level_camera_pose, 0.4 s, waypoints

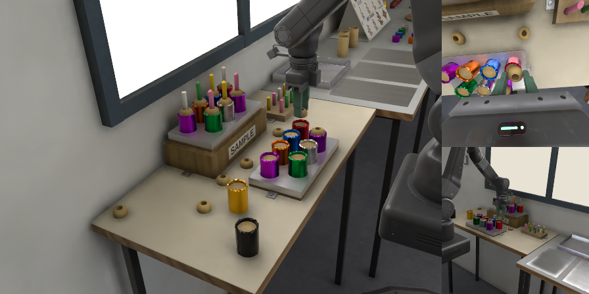R 183 494 1027, 0 100 0, 52 0 85, 34. Base. Camera 607, -3 50 86, 100 7 0
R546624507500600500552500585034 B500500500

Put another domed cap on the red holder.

R546624505500600499552500585026
